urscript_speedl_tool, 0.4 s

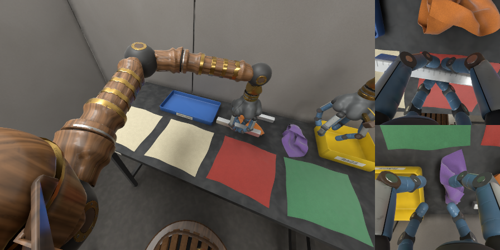R 612 484 401, 0 100 0, -38 0 93, 66, tips 0 -43 179, 42 0 179, 0 42 179, -42 0 179. L 258 552 482, 1 100 0, 89 -1 46, 26, tips 0 24 177, 18 11 175, -6 -22 177, -20 -12 175. Base. Head 18 48. Camera 656, 0 75 66, 100 0 0

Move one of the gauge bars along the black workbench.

speedl(in_tool([0.033, 0.084, 0.014, 0.00, 0.00, 0.00]), a=5) # right
rq_move(169) # right
set_thumb([0.000, 0.000, 0.000]) # right
set_index([0.000, 0.000, 0.000]) # right
set_middle([0.000, 0.000, 0.000]) # right
set_ring([0.000, 0.000, 0.000]) # right
speedl(in_tool([0.100, -0.148, -0.008, 0.00, 0.00, 0.00]), a=5) # left
rq_move(241) # left
set_thumb([0.000, 0.000, 0.000]) # left
set_index([0.002, -0.003, 0.000]) # left
set_middle([0.000, 0.000, 0.000]) # left
set_ring([0.000, 0.003, 0.000]) # left
set_base([0.000, 0.000, 0.000])
set_head([0.00, 0.00])
